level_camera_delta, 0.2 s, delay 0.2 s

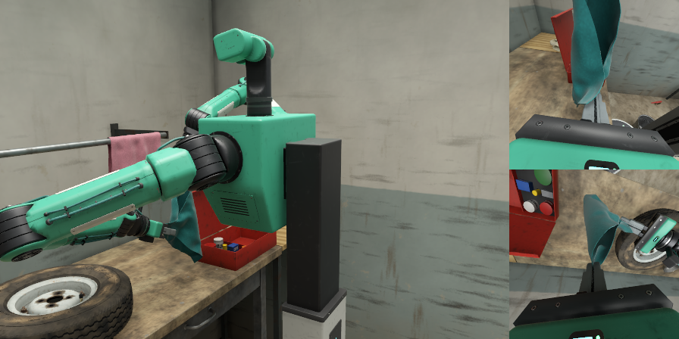R -271 263 1384, -37 93 6, -16 0 -99, 2. L -289 435 1280, 54 41 73, 80 1 -59, 2. Base. Camera 656, 0 17 98, 100 2 0

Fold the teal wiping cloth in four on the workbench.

R507505499496530487498 L493488481488499508501 B500500500
